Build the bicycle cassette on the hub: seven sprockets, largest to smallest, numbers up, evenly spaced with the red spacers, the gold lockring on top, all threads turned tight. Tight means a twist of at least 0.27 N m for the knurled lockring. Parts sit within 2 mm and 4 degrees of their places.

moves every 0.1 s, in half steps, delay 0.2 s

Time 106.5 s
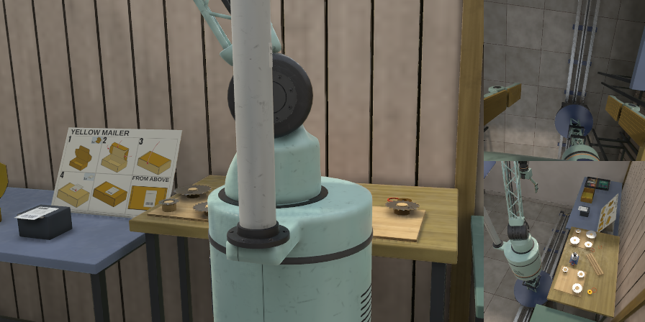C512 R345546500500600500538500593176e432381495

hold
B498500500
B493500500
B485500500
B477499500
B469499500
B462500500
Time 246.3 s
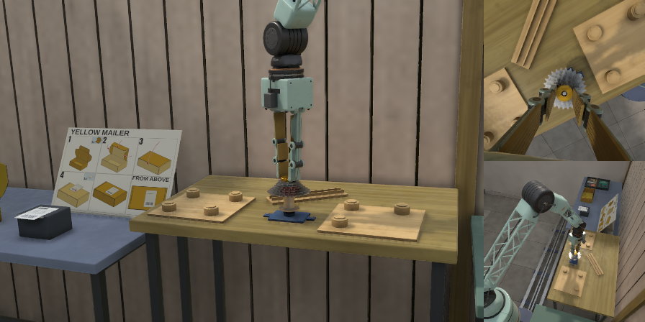C512 R525585603500600500547500412038e565409541

R500500500500582500500
R500500500500580500500
R500500500500580500500
R500500500500582500500
R500500500500580500500
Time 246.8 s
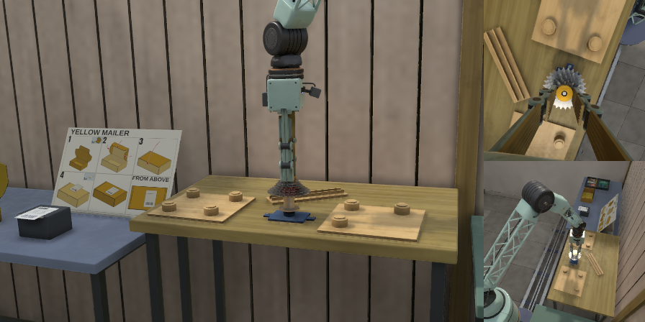C512 R525585603500600500472500404038e565409541

R500500500500554500500
R500500500500520500500
hold
hold
hold
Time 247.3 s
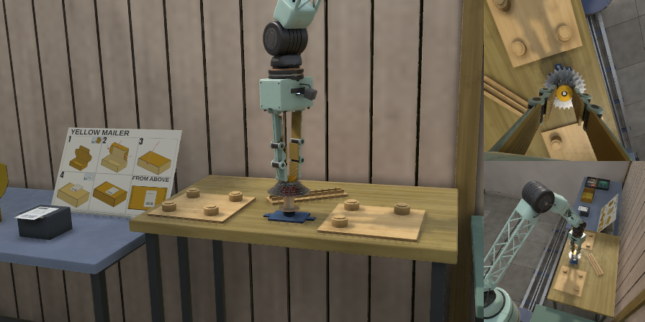C512 R525585603500600500425500433038e565409541

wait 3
R500502500500500500510
R500502500500500500508
hold
hold
R500498500500488500500
R500500500500456500500
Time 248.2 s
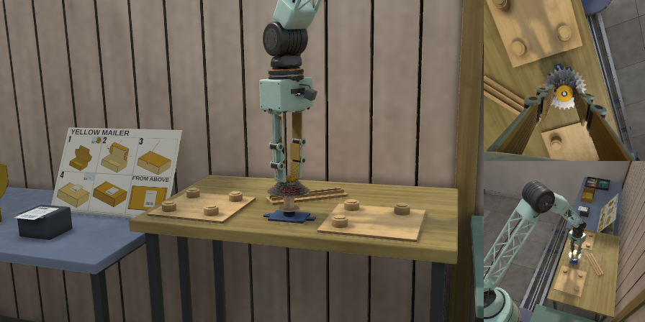C512 R525586603500600500425500433046e565410541

R500500500500430500500
R500500500500420500500
R500500500500420500500
R500500500500420500500
R500500500500420500500
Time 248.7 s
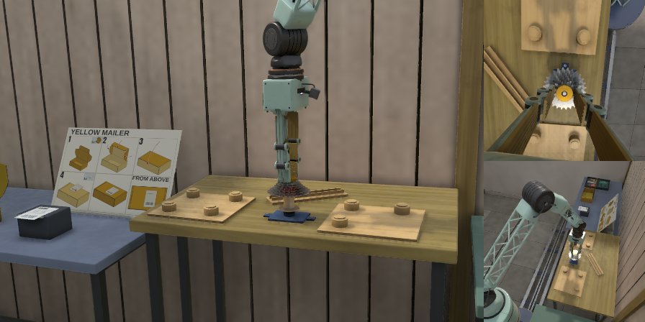C512 R525586604500600500462500408046e565409541

R500500500500420500500
R500500500500420500500
R500500500500420500500
R500500500500422500500
R500500500500422500500
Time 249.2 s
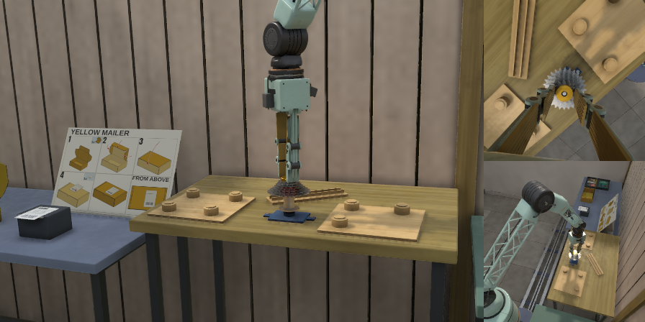C512 R525586603500600500544500410046e565409541

R500500500500420500500
R500500500500420500500
R500500500500420500500
R500500500500420500500
R500500500500420500500
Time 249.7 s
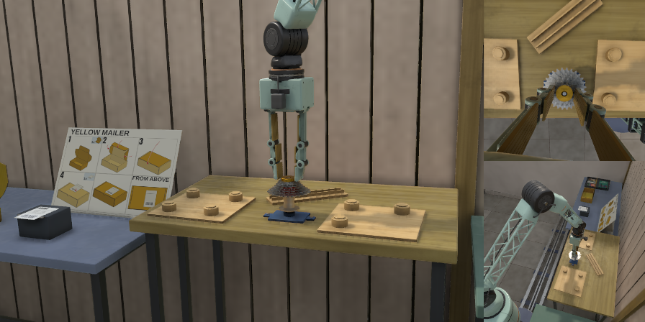C512 R525586603500600500590500457046e565409541

R500500500500420500500
R500500500500422500500
R500500500500420500500
R500500500500420500500
R500500500500420498500
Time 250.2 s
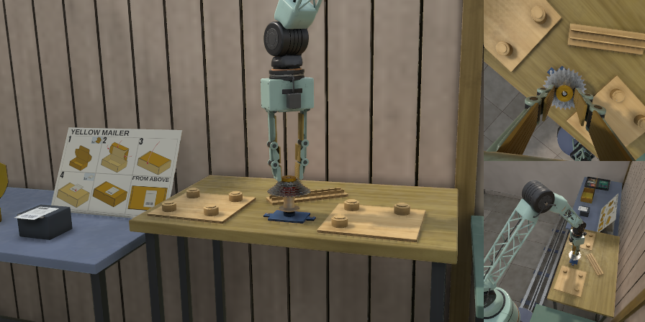C512 R525586603500600500595500532046e566409541

R500500500500420498500
R500500500500420500500
R500500500500422500500
R500500500500422500500
R500500500500420500500
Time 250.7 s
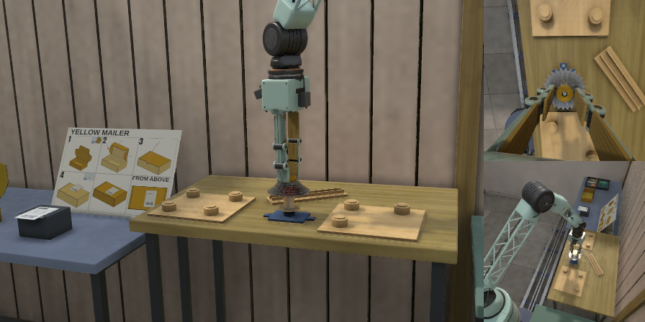C512 R525586603500600500546500589046e565409541

R500500500500420500500
R500500500500420500500
R500500500500420500500
R500500500500420500500
R500500500500422500500
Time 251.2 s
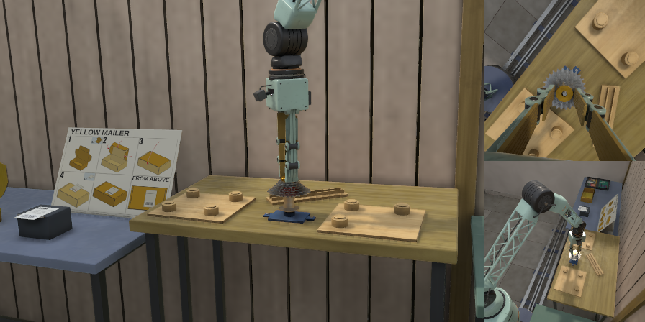C512 R525586603500600500473500596046e565409541

R500500500500422500500
R500500500500420500500
R500500500500420500500
R500500500500420500500
R500500500500424500500
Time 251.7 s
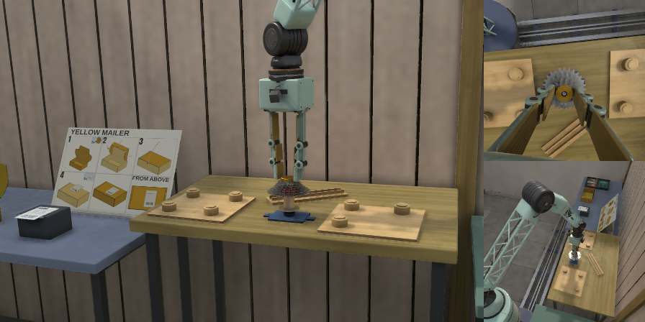C512 R525586603500600500414500551046e565409541

R500500500500450500500
hold
hold
R500500500500502500482
hold
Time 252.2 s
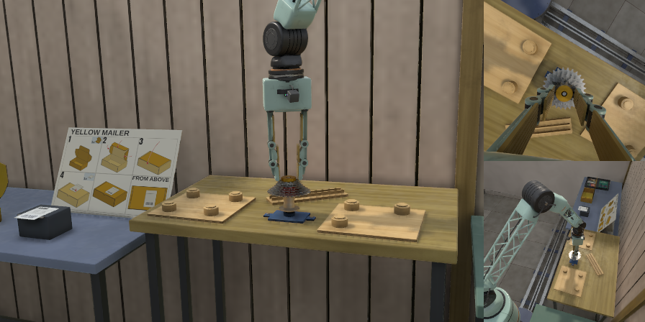C512 R525586603500600500400500500046e565409541

hold
hold
hold
hold
R500500500500504500500
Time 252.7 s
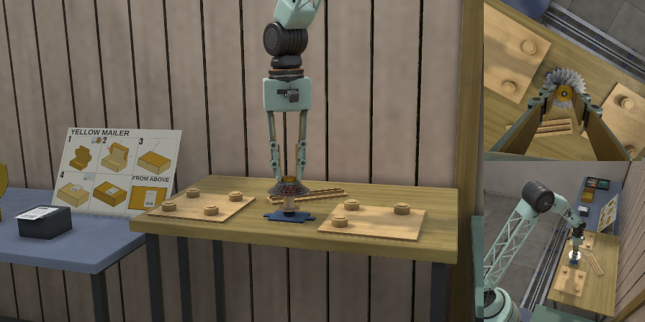C512 R525586603500600500400500501038e565409541

R500500500500530500500
R500500500500562500500
R500500500500578500500
R500500500500580500500
R500500500500580500500
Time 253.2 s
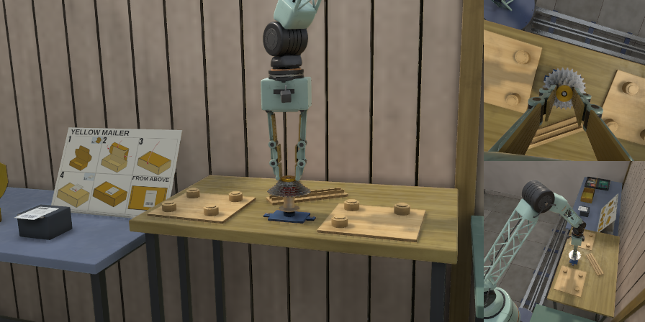C512 R525586603500600500408500539038e565409541

R500500500500580500500
R500500500500580500500
R500500500500580500500
R500500500500580500500
R500498500500580500500
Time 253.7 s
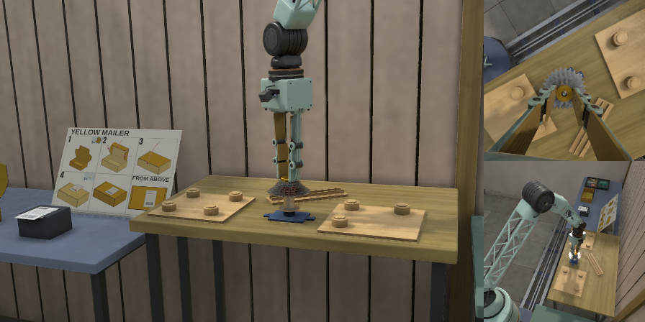C512 R525586603500600500461500592038e565410541

R500498500500580500500
R500498500500580500500
R500498500500580500500
R500498500500582500500
R500498500500582500500
